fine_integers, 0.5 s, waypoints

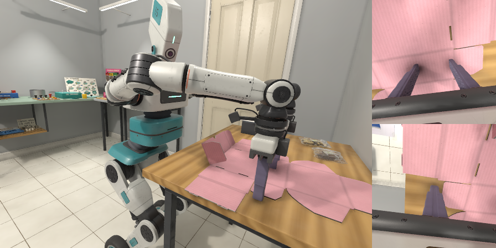R 600 -234 816, 0 1 -100, 2 100 1, 0. L 607 27 815, 0 0 -100, 2 100 0, 80. Base. Camera 648 -676 1090, -52 82 -24, 83 55 5
59961,-23420,81612,245,31394,113,0,60692,2657,81481,275,31393,-4,7967,0,0,0

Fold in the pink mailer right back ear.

60438,-22346,80990,24,31461,84,24,60702,2652,80188,259,31451,6,7974,0,1,2
